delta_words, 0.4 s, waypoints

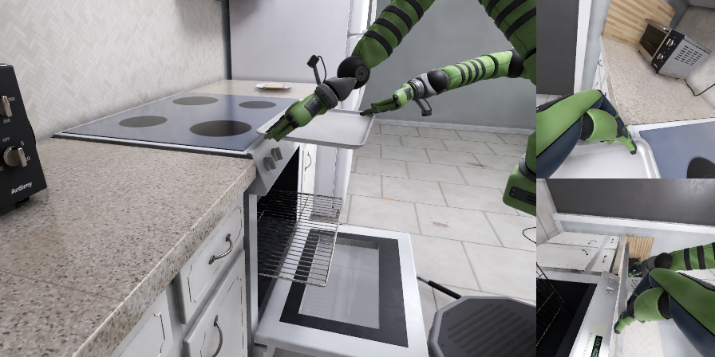R 310 246 1077, -87 43 23, -34 -19 -92, 0, tips 16 30 148, 14 50 144, 6 35 74. L 5 247 841, -68 62 39, 35 -20 92, 0, tips 16 -32 147, 15 -47 143, 7 -36 74. Camera 1215, 0 40 91, 100 0 0

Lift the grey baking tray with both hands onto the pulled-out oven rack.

R right 66 up 1 away 103 ccw 2t499515498i503481491m501500497 L right 80 up 4 away 87 ccw 1t500482499i503518491m500500498
